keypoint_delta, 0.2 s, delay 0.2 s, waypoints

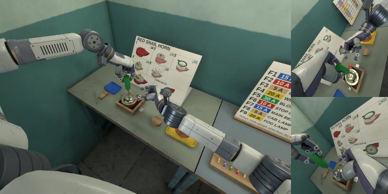R -23 481 464, -88 31 37, 39 0 92, 22, tips 15 21 124, 15 73 125, 6 43 74, -10 40 66, -22 39 59. L -86 418 489, 1 100 0, -94 1 -33, 11, tips 14 -28 124, 15 -64 125, 6 -45 63, -10 -43 56, -22 -41 51. Base. Head 24 48. Camera 645, 0 74 67, 100 0 0

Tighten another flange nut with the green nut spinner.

R493500502500499498504499506t500500500i500500500m500500500r500500500l500500500 L487501498517499495481499509t502482495i503518494m500500500r500500500l501501501 B500500500 E499500
